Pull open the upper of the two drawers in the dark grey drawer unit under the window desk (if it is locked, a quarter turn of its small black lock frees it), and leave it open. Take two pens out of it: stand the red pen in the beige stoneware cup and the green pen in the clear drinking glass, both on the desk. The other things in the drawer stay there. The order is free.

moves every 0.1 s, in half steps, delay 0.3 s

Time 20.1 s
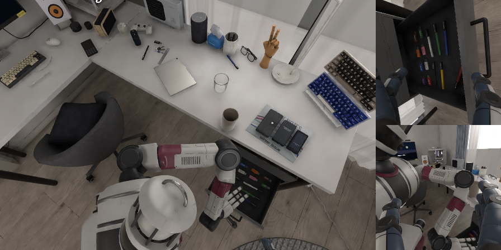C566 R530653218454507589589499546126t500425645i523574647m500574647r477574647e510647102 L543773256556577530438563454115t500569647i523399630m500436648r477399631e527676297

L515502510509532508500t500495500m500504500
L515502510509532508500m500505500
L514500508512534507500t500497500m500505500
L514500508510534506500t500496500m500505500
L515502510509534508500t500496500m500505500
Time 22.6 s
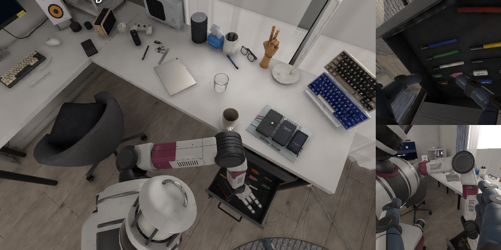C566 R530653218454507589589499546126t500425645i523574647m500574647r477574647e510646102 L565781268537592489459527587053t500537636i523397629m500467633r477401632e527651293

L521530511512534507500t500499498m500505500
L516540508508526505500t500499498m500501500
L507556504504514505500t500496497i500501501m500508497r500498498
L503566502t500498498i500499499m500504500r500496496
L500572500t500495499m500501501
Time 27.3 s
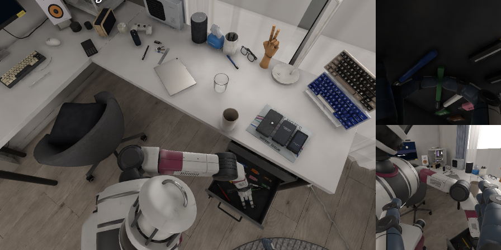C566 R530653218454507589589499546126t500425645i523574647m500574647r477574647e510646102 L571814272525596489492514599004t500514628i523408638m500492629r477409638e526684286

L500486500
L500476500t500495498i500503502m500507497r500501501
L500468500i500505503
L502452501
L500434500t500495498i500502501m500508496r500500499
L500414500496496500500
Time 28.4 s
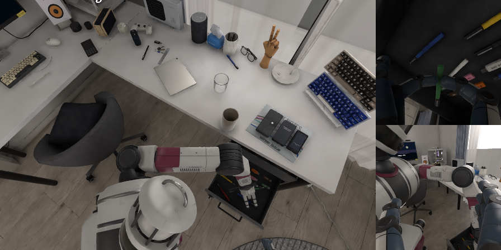C566 R530653218454507589589499546126t500425645i523574647m500574647r477574647e510647102 L572792272527595487489516598003t500513629i523416642m500492631r477415643e528662289

L497386498477470495500
L497386498477470495500i500500499
L498388499477468495500
L498388503475466494500e449428560
L496388510473462495500i500503501
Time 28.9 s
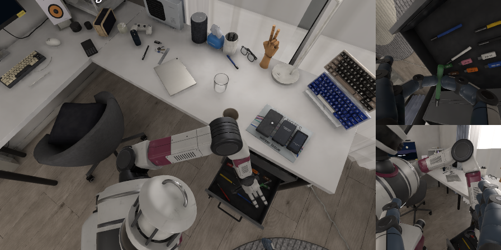C566 R530653218454507589589499546126t500425645i523574647m500574647r477574647e510647102 L571763271536591479467534588003t500513629i523419644m500492631r477413641e522638302

L497390517471460494500
L497394527468458492500e430462593
L498400541466454490500e422502636
L498410560466452490500e413534658
L498418574468454492500e409552646
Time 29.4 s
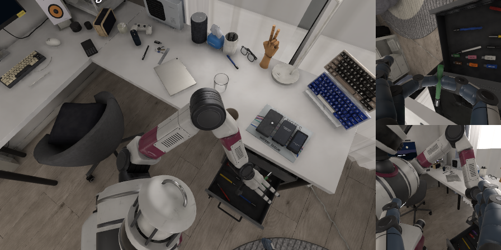C566 R530653218454507589589499546126t500425645i523574647m500574647r477574647e510646102 L570733273549583473444554563003t500513629i523421644m500492631r477412641e508619318

L500428583468454492500e406560628
L500436590469454490500e406566609
L499444596469456490500e410578592
L500448599471458489500e410592583
Re501500498 L500454602471458489500e415596567
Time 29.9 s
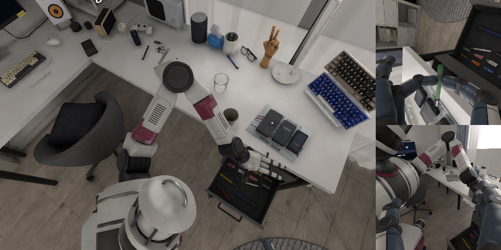C566 R530653218454507589589499546126t500425645i523574647m500574647r477574647e510647102 L570709288567570474432572518003t500513629i523422645m500492631r477412641e485626352

L498460605473458490500e418592552
L497462607473460490500e426580536
L495464606474460489500e432572526
L494466607474460489500e441558515
L492468608473458490500e447540509
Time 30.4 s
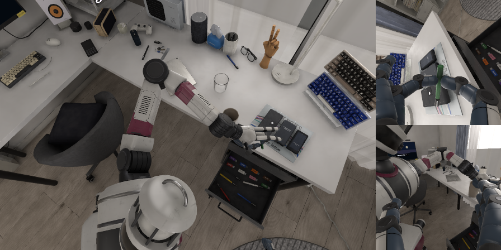C566 R530653218454507589589499546126t500425645i523574647m500574647r477574647e510647102 L570695314581557486441576472003t500513629i523422645m500492631r477412641e462648372

L492468608473460490500
L490470607474460489500
L488472606474458489500
L485474606474458489500
L483476607473458490500
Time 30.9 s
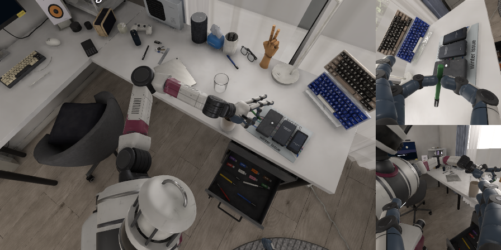C566 R530653218454507589589499546126t500425645i523574647m500574647r477574647e510647102 L568686343587549504464569437003t500513629i523422645m500492631r477412641e446661376

L480478608471458489500
L477480606471456489500
L472482605471454489500
L468484605470454488500
L461488603470452488500
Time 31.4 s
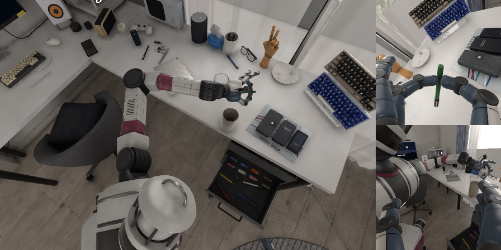C566 R530653218454507589589499546126t500425645i523574647m500574647r477574647e510647102 L564679372586544525499551414003t500513629i523422645m500492631r477412641e437664376

L455494599469452490500
L450498591469452490500
L446504579470454488500
L446506568471456489500
L456506548476466492500
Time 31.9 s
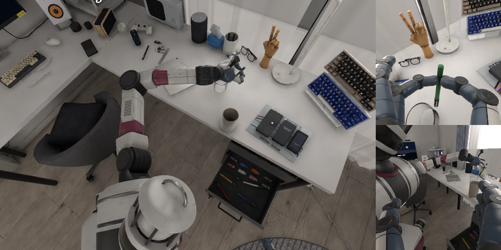C566 R530653218454507589589499546126t500425645i523574647m500574647r477574647e510647102 L554676399576546547540524412003t500513629i523422645m500492631r477412641e433666376

L469506530484478495500
L483506515494488499500
hold
hold
hold
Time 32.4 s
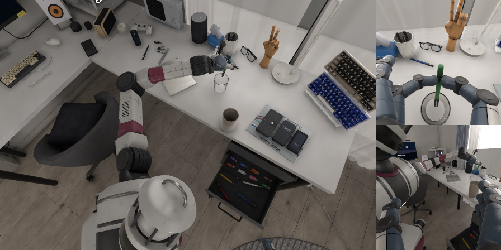C566 R530653218454507589589499546126t500425645i523574647m500574647r477574647e510647102 L542677415562553558568500427003t500513629i523422645m500492631r477412641e429668376

hold
L501508498503500495500
L502518497508500491500
L502540497508500491500
L501558498507500493500
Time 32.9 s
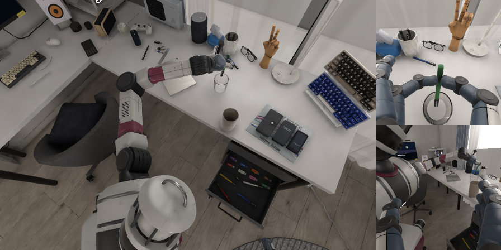C566 R530653218454507589589499546126t500425645i523574647m500574647r477574647e510647102 L541678416561552559570500428003t500513629i523422645m500492631r477412641e429668376

L498568499
L498566496
L498558496
L498548499
L498538499
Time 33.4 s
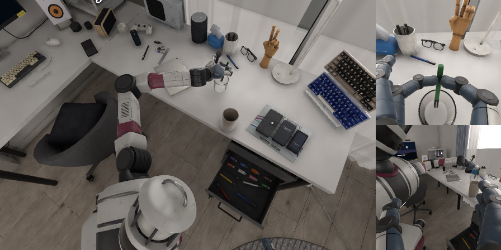C566 R530653218454507589589499546126t500425645i523574647m500574647r477574647e510647102 L541691415564545562570500428003t500513629i523422645m500492631r477412641e425671375

L498528499t500496498m500507496
L500514500t500499500m500502499r500499500
L500506500t500501500m500499500
Lt500502500m500498500
Lt500504500m500496500
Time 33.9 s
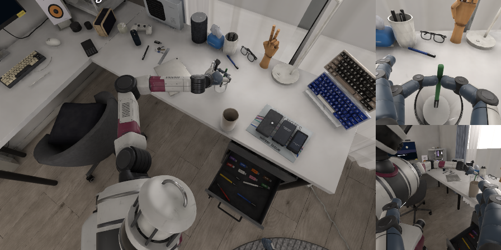C566 R530653218454507589589499546126t500425645i523574647m500574647r477574647e510647102 L541701415564545562570500428003t500513629i523422645m500492631r477412641e424671375

Lt500507500i500492496m500491500r500495497
Lt500505500i500486492r500490493
Li500486492r500490492
Li500487491
Li500490493r500496496
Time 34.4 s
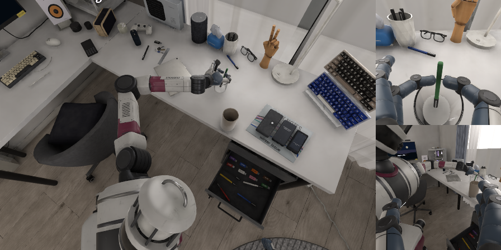C566 R530653218454507589589499546126t500425645i523574647m500574647r477574647e510647102 L541701415564546562570500428013t500517629i523419644m500487631r477410639e424671375

Li500492494r500492493
hold
Li500496497
Li500497498r500496496
Li500497498r500497497
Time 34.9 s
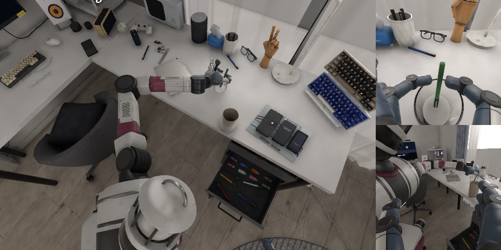C566 R530653218454507589589499546126t500425645i523574647m500574647r477574647e510647102 L541701415564546562570500428019t500519629i523402632m500483631r477403634e424671375

Lr500497497
L498492499t500501500m500499500r500497498
L493478496
L486464489m500498500r500497497
L481456481m500499500r500499499e480500497
L473454471e474500496
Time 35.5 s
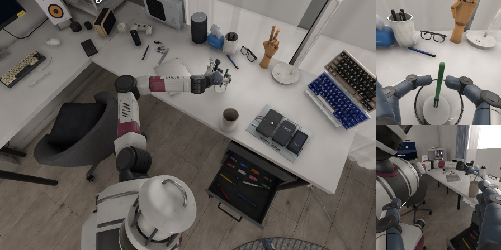C566 R530653218454507589589499546126t500425645i523574647m500574647r477574647e510647102 L541700415564545562570500428019t500520629i523398629m500482631r477399631e424672375

L461454461
L469462448502510501500
L495474436507524504500
L521486421511538509500
L536490409514546511500
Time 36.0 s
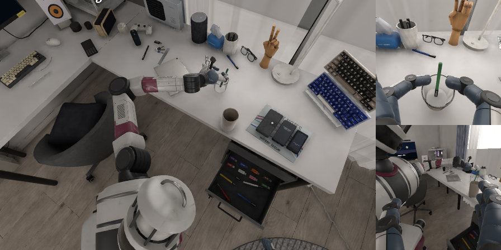C566 R530653218454507589589499546126t500425645i523574647m500574647r477574647e510646102 L534689407564545562569500428021t500520629i523398629m500481631r477398629e418672373

L540490402516552512500
L541492401516554512500
L541496401515554514500
L539502399515554514500
L537506398516556512500
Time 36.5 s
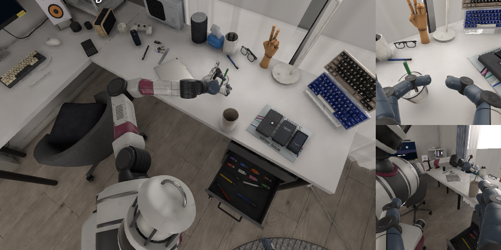C566 R530653218454507589589499546126t500425645i523574647m500574647r477574647e510646102 L540685384579546540538515408021t500520629i523398629m500481631r477398629e416673373

L532514400516556512500
L529522400515554514500
L526532401513552513500
L521540402514550511500
L515546404514548511500
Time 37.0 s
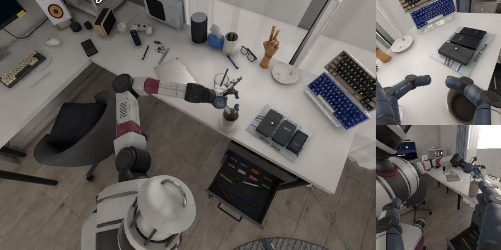C566 R530653218454507589589499546126t500425645i523574647m500574647r477574647e510646102 L550687357585553507488531405021t500520629i523398629m500481631r477398629e424669375

L510552405514546511500
L506558407513546510500
L501562411513544510500t500499500m500501500
L499566415511540509500e554500501
L495570417511538509500e558504498
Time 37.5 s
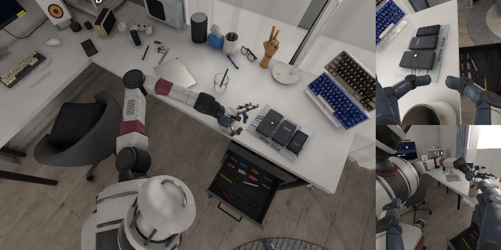C566 R530653218454507589589499546126t500425645i523574647m500574647r477574647e510646102 L554699331575562479447539425021t500520629i523398629m500481631r477398629e437665376

L493574420511538509500
L489574423511536509500
L487576426509534508500
L486580428510534506500
L485582429510532506500
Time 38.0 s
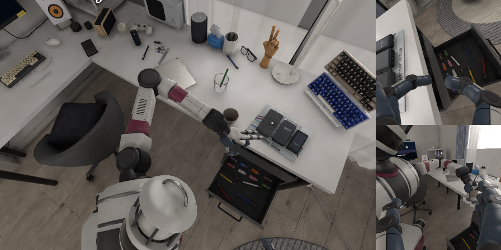C566 R530653218454507589589499546126t500425645i523574647m500574647r477574647e510647102 L553717309559571462421540453019t500519629i523398629m500482631r477398629e452665376

L483584433510532506500
L482586435509532508500
L481588436510530506500e570530471
L482588439510530506500e568536467
L479590442510530506500
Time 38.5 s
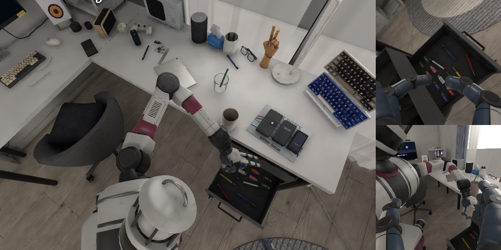C566 R530653218454507589589499546126t500425645i523574647m500574647r477574647e510647102 L549739290541578454409538482019t500519629i523398629m500482631r477398629e470667372

L480592445510530506500
L480594450510528506500
L480596452510530506500
L482598458510530506500m500501500e556546445
L483600463510532506500e551550440
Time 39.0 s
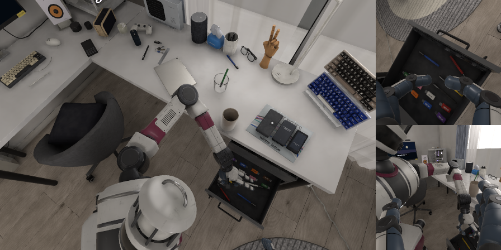C566 R530653218454507589589499546126t500425645i523574647m500574647r477574647e510647102 L544763275523585452406532511019t500519629i523398629m500482631r477398629e489675362

L487598471508530505500e543550442
L494594482508524505500e533550447
L497586493507516504500
L498578499
L500570500
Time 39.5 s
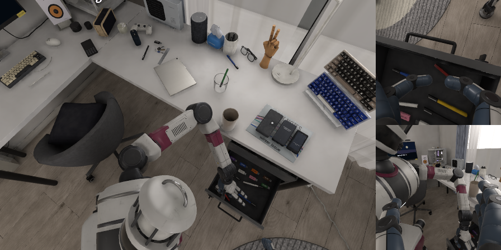C566 R530653218454507589589499546126t500425645i523574647m500574647r477574647e510647102 L539789265505589455411525539019t500519629i523398629m500483631r477398629e503687347

L500560500
L502542501
L502520501
hold
hold
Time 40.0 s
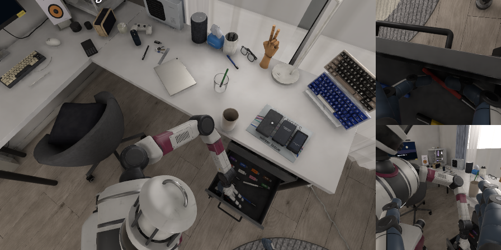C566 R530653218454507589589499546126t500425645i523574647m500574647r477574647e510647102 L539807264501590457413522544018t500519629i523398629m500483631r477398629e506700339

L500500500
L503504499500498500500
L506506499500494500500
L506508499500492500500
L504510500500492500500
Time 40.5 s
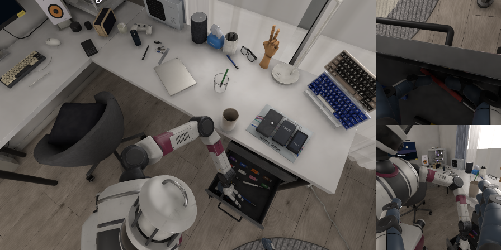C566 R530653218454507589589499546126t500425645i523574647m500574647r477574647e510647102 L539809265502590457413523544018t500519629i523398629m500483631r477398629e506702338

L502512501500492500500
L500512500500494500500
L498512499
L498512499
L500512500
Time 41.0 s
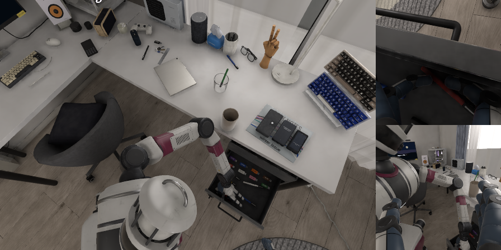C566 R530653218454507589589499546126t500425645i523574647m500574647r477574647e510647102 L540811265505590457410522538018t500519629i523398629m500483631r477398629e505703337

L499498502
L499498502m500499502
hold
hold
hold
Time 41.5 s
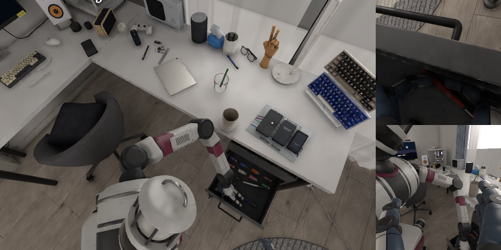C566 R530653218454507589589499546126t500425645i523574647m500574647r477574647e510647102 L540812264505590457410522537018t500519629i523398629m500483630r477398629e505704336

hold
L509500508500492500500
L518498516500484500500
L526498523500476500500
L531498526500472500500
L532500527500472500500
